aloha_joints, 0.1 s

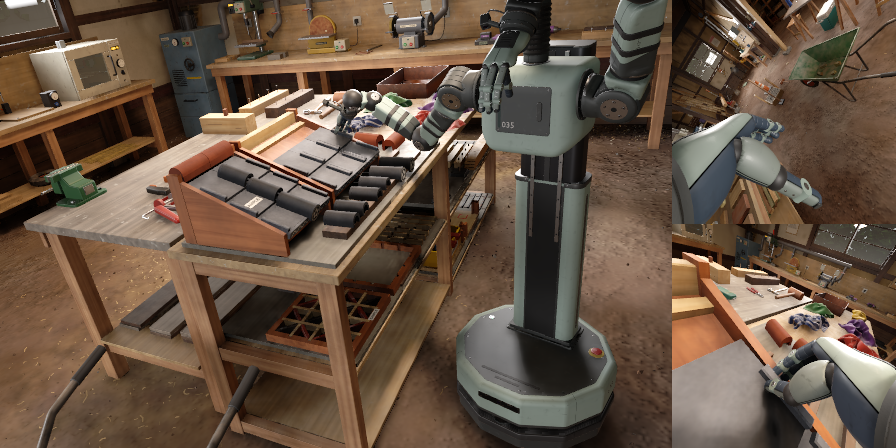R joints -27 35 -85 100 41 95 -62, 15 -764 959, 17 -48 -86, -89 -45 7, 6, tips 15 28 104, 18 48 106, 3 45 106, -12 42 103. L joints 158 15 53 81 67 -33 -26, 519 118 1258, 0 0 -100, -100 0 0, 81, tips 13 10 103, 18 -89 104, 3 -89 105, -11 -90 102. Torso joints 719. Base. Camera 1405 542 1516, -63 -63 -44, -65 75 -14
[2.750, 0.255, 0.928, 1.416, 1.161, -0.583, -0.457, 1.00, 0.013, 0.010, 0.103, 0.018, -0.089, 0.104, 0.003, -0.089, 0.105, -0.011, -0.090, 0.102, -0.474, 0.609, -1.481, 1.745, 0.714, 1.650, -1.088, 0.07, 0.015, 0.028, 0.104, 0.018, 0.048, 0.106, 0.003, 0.045, 0.106, -0.012, 0.042, 0.103, 0.719, 0.000, 0.000, 0.000]

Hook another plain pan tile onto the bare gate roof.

[2.750, 0.254, 0.928, 1.415, 1.161, -0.583, -0.457, 1.00, 0.013, 0.010, 0.103, 0.018, -0.089, 0.104, 0.003, -0.089, 0.105, -0.011, -0.090, 0.102, -0.476, 0.611, -1.483, 1.742, 0.713, 1.652, -1.086, 0.09, 0.016, 0.028, 0.104, 0.017, 0.048, 0.106, 0.003, 0.046, 0.106, -0.012, 0.043, 0.103, 0.719, 0.000, 0.000, 0.000]
